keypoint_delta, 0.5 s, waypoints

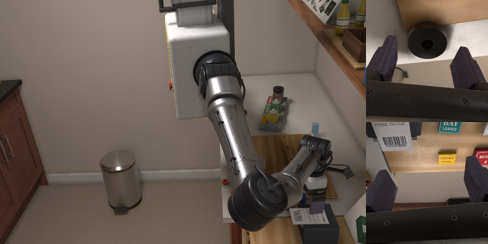R 315 795 895, 0 100 0, 8 0 -100, 94. L 134 960 1574, 23 97 0, -38 9 -92, 74. Base. Camera 1861, -4 49 87, 100 8 0

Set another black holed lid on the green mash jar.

R500500500 L503525502502498496502500496 B500500500
